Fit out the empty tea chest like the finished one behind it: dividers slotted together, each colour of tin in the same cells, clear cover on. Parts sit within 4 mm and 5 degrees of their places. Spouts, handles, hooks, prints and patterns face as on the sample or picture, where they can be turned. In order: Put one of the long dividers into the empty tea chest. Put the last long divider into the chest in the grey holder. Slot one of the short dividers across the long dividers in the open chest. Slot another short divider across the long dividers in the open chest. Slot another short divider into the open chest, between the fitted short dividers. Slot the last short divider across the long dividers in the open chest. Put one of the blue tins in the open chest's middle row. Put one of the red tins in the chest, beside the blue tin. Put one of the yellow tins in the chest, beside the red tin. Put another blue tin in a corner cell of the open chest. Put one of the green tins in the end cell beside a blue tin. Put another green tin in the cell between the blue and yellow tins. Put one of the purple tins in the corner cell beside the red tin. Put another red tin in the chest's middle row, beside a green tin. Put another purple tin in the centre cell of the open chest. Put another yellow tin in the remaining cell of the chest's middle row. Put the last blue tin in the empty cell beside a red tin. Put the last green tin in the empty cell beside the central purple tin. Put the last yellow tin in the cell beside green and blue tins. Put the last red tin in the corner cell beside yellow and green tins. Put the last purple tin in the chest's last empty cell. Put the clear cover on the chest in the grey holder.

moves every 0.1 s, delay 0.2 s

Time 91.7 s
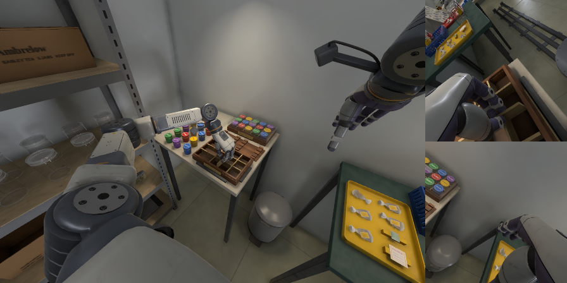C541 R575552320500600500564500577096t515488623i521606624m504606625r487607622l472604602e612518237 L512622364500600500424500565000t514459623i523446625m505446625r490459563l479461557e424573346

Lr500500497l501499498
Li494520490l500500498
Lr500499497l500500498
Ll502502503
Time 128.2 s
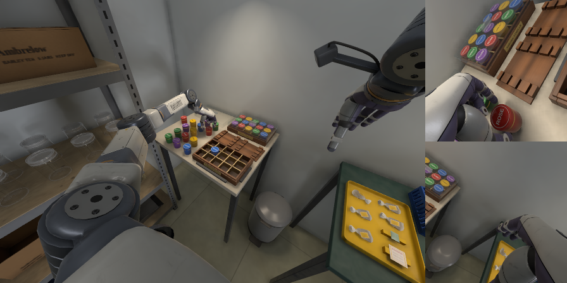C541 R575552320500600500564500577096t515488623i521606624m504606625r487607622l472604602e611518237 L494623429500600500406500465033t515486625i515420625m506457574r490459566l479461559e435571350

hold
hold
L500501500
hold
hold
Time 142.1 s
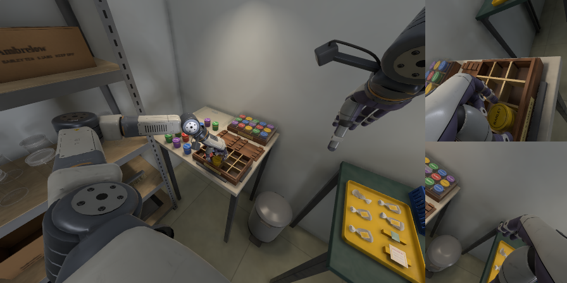C541 R575552320500600500564500577096t515488623i521606624m504606625r487607622l472604602e611518237 L504622363501600501401501489033t515486624i515420626m506457570r490459560l478460555e404561335

L491474506500499500500l500500502
L475478516500497501500m500500501r500500502
L460488526500496501500
L453496530500495500500r500501501l501500501
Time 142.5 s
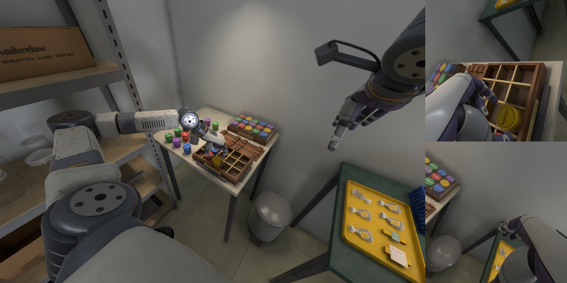C541 R575552320500600500564500577096t515488623i521606624m504606625r487607622l472604602e611518237 L500614366500600501401500487033t515486624i515420626m506457574r490459564l478460558e401559333

L452500531499495500500r500501501
L452500531499495500500
L454500530500495500500
L454501530500494501500
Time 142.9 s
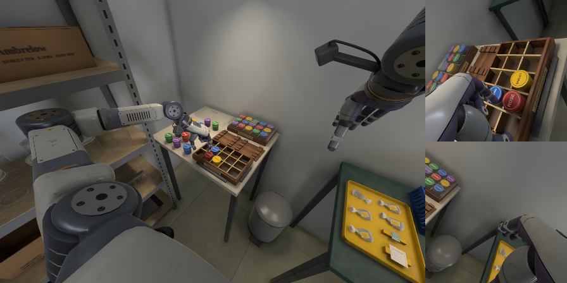C541 R575552320500600500564500577096t515488623i521606624m504606625r487607622l472604602e612518237 L482613378500600500402500480033t515486624i515420626m506457574r490460566l479460559e395554326

L462505525500495501500
L474513517
L488515508500499500500
L496510503
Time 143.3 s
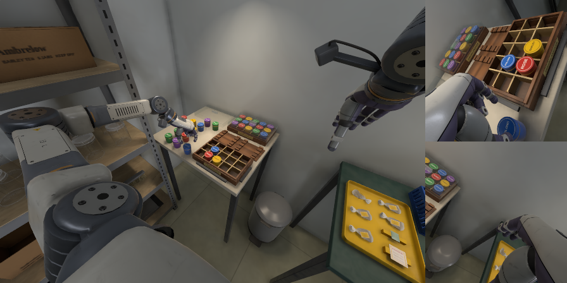C541 R575552320500600500564500577096t515488623i521606624m504606625r487607622l472604602e612518237 L468614387500600500403500475033t515486624i515420626m506457574r490460566l479460559e393552323

hold
hold
hold
hold
L500507500
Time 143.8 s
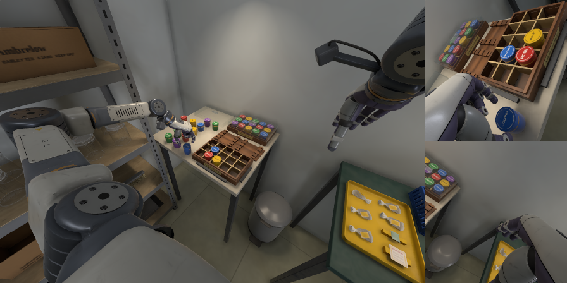C541 R575552320500600500564500577096t515488623i521606624m504606625r487607622l472604602e611518237 L466618388500600500403500474033t515486624i515420626m506457574r490460566l479460559e393552323

L500513500
L500516500
L500514500
L500509500
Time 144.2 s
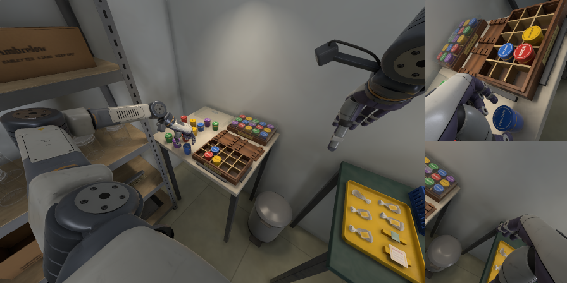C541 R575552320500600500564500577096t515488623i521606624m504606625r487607622l472604602e611518237 L466621388500600500403500474033t515486624i515420626m506457574r490460566l479460559e393553324

hold
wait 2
Lt500495500i500505500
hold
Lt500495500i500505500
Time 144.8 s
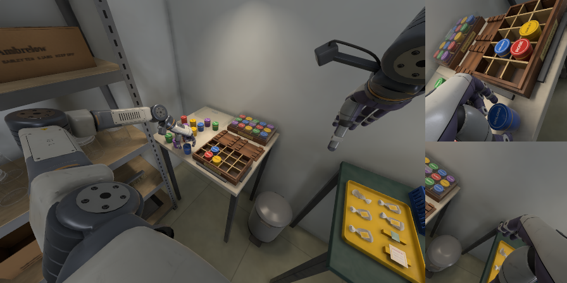C541 R575552320500600500564500577096t515488623i521606624m504606625r487607622l472604602e611518237 L466624388500600500403500474033t515486624i515420626m506457574r490460566l479460559e393553324

Lt500496500i500505500
Lt500497500i500505500
Lt500497500i500506500
Lt500498500i500503499
Lt501493499i501507498m500500498r500500498l500500499
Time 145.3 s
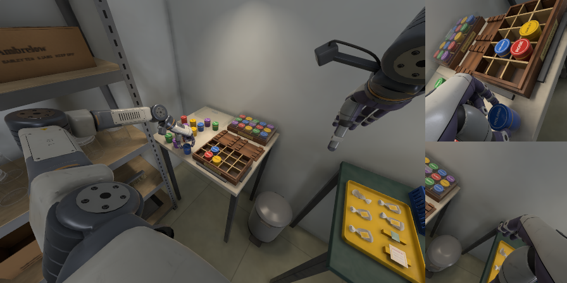C541 R575552320500600500564500577096t515488623i521606624m504606625r487607622l472604602e611518237 L466624388500600500403500474024t515481624i515427626m506457574r490460566l479460559e393553324

Lt500489498i501510498m500500497r500500497l500500497
Lt500488498i501510498m500500497
L500493500t500488498i501511498m500500497r500500497
L500481500t501488498m500500497r500500497l501499498
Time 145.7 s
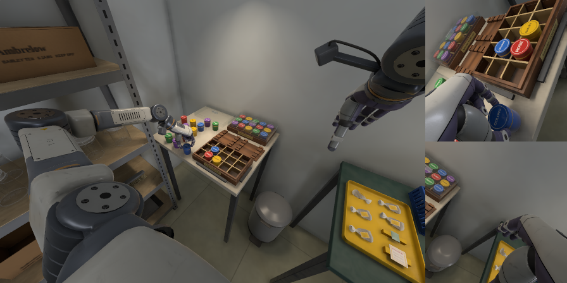C541 R575552320500600500564500577096t515488623i521606624m504606625r487607622l472604602e611518237 L466624388500600500403500474023t515480624i515429625m506457571r490460563l479460557e393553324

L501466499m500500497l501499498
L504455497m500500497r500500497l501499498
L513458491500501500500m500500497l500500498
L527472481500502500500m500500497r500499497l500500498
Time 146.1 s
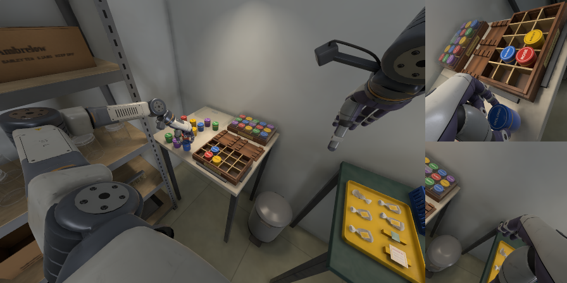C541 R575552320500600500564500577096t515488623i521606624m504606625r487607622l472604602e611518237 L467613388500600500403500474022t515480624i515429625m506457568r490460560l479459555e392551322

L540488473500503500500
L545497469500504500500m500499498r500499498l500499498
L546501468499504500500
L546501468499504500500
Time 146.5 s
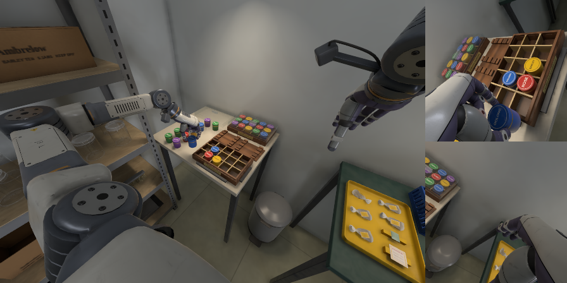C541 R575552320500600500564500577096t515488623i521606624m504606625r487607622l472604602e611518237 L480605379500600500403500477022t515480624i515429625m507456565r490459558l479459552e393552324

L545501468500504500500m500499498r499499499
L545501468500504499500
L546501468500504499500
L546501468500504500500e527513524
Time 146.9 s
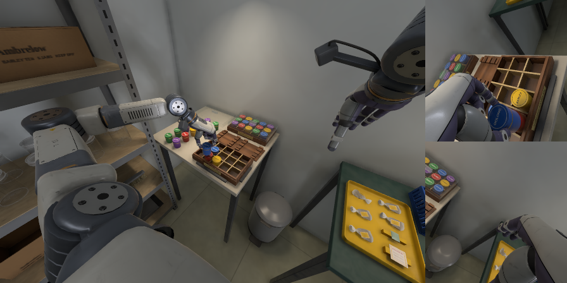C541 R575552320500600500564500577096t515488623i521606624m504606625r487607622l472604602e611518237 L498606366500600500401500483023t515480624i515429625m506455563r490458556l478458551e399557331

L545501468500504500500
L544501469500503500500
L537504473500503500500
L527508481
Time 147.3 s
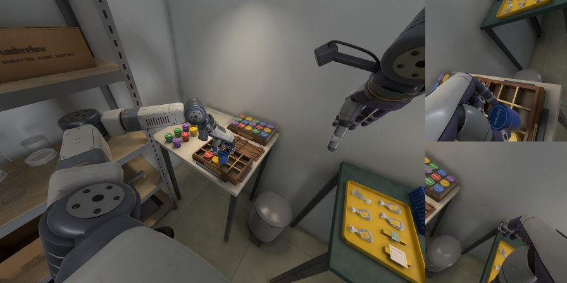C541 R575552320500600500564500577096t515488623i521606624m504606625r487607622l472604602e611518237 L515606354500600500401500488023t515480624i515429625m507455562r490458556l478458551e410563340

L515509489
L506505495
hold
L500500500
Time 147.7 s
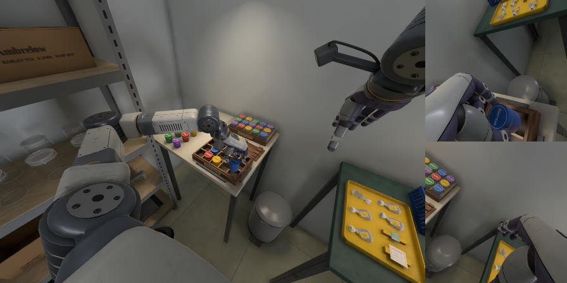C541 R575552320500600500564500577096t515488623i521606624m504606625r487607622l472604602e611518237 L523609348499600500401499489023t515480624i515429625m507455562r490458556l478458551e417566343

hold
L500502501
L501509501
L502517500500499501500
L502522500
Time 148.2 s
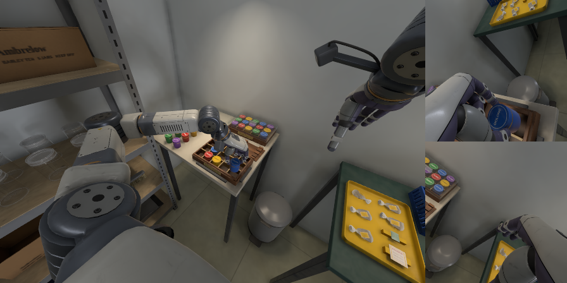C541 R575552320500600500564500577096t515488623i521606624m504606625r487607622l472604602e611518237 L523610348500600500401500489023t515480624i515429625m507455562r490458556l478458551e417566343

L501522500
L500521500
L499520500
L499514500
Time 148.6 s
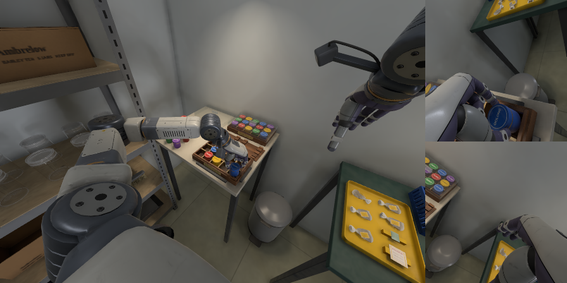C541 R575552320500600500564500577096t515488623i521606624m504606625r487607622l472604602e611518237 L524617348499600500401499489023t515480624i515429625m507455562r490458556l478458551e418568343

hold
hold
hold
Lt501494499i501506499
Lt500501500i500501500
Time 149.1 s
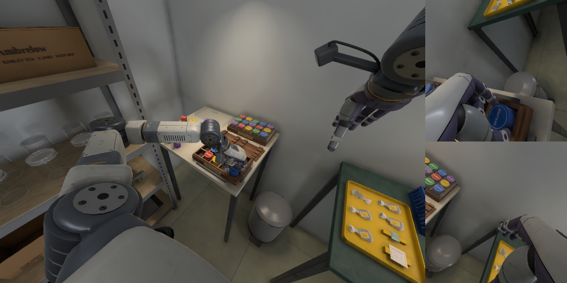C541 R575552320500600500564500577096t515488623i521606624m504606625r487607622l472604602e611518237 L523622348499600500401499489025t515481624i515428625m507455562r490458556l478458551e418570343

Lt500502500i500498500
Lt500504500i500496500
Lt500506500i500493500m500501503r500501502l500501501
Lt500505500i500494500m500501506l500501504
Lt500502500r500501506l500501503
Lm500500506r500501504l501502504
L500493500m500500506l501501504
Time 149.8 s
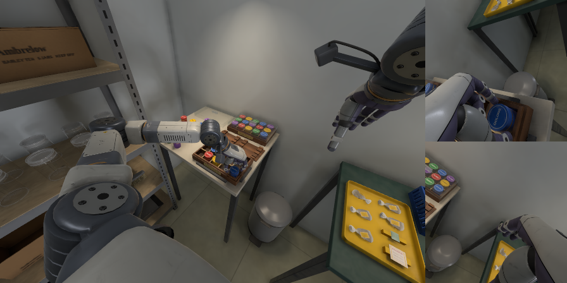C541 R575552320500600500564500577096t515488623i521606624m504606625r487607622l472604602e611518237 L523622348499600500401499489033t515487624i515421625m507456566r490459558l478459554e418570343

L500479501r500500502l501501504
L492473508500496500500m500500503r500500502l500500502
L480479520500488500500r500500502l500500502
L469489529500482500500r500500502
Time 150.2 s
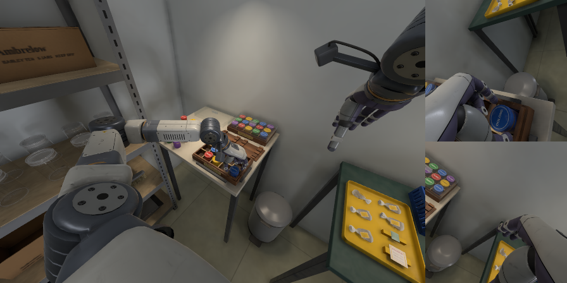C541 R575552320500600500564500577096t515488623i521606624m504606625r487607622l472604602e611518237 L523617349499600500401499488033t515486624i515420625m506456573r490460563l479461558e417568343

L466496533500480500500r500500502
L465499534500480500500r500500502
L466501534500480500500
L466501534501479500500
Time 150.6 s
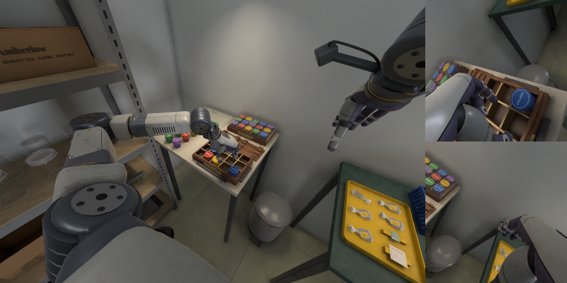C541 R575552320500600500564500577096t515488623i521606624m504606625r487607622l472604602e612518237 L512613360499600500406499466033t515486624i515420625m506456574r490460565l478461560e407563337

L465500534501479500500
L465500534500480500500
L465500534500480500500
L466500533500480500500
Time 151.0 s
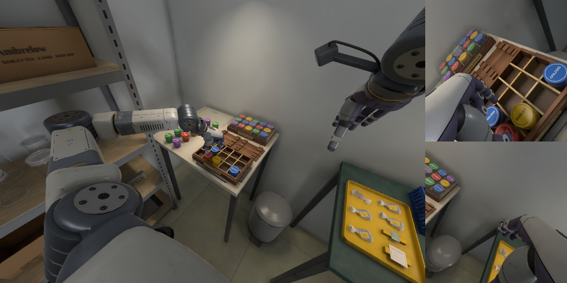C541 R575552320500600500564500577096t515488623i521606624m504606625r487607622l472604602e611518237 L498613373500600500419499441033t515486624i515420625m506456574r490460566l478461560e400558331

L466500533500479501500
L465500534500479501500
L466500534501480500500
L466500534501480500500
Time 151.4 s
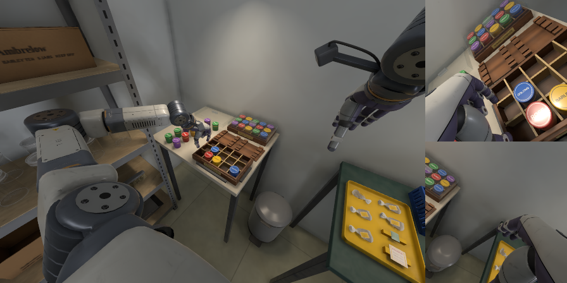C541 R575552320500600500564500577096t515488623i521606624m504606625r487607622l472604602e611518237 L485613386499600499439499421033t515486624i515420625m506456574r490460566l478461560e397556328

L466500534501480500500
L465500534500479500500
L465500534500479500500
L465501534500480500500
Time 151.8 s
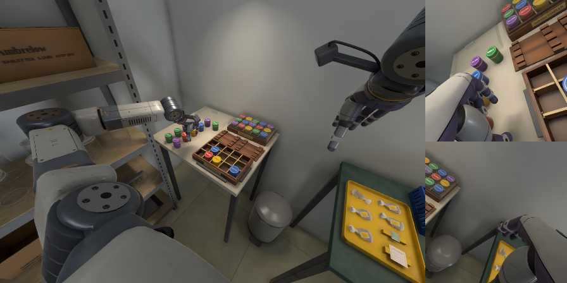C541 R575552320500600500564500577096t515488623i521606624m504606625r487607622l472604602e612518237 L471613400500600500463500407033t515486624i515420625m506456574r490460566l478461560e396555327

L466501533501480501500
L466500533501480501500
L467500532500480500500
L472505528500483500500
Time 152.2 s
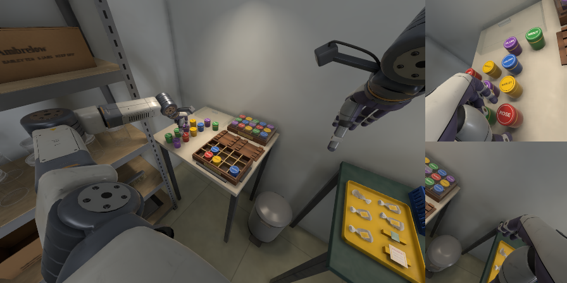C541 R575552320500600500564500577096t515488623i521606624m504606625r487607622l472604602e611518237 L457613413500600500490500401033t515486624i515420625m506456574r490460566l478461560e398556329

L481513519500489501500
L490515510501494501500
L496510504
hold
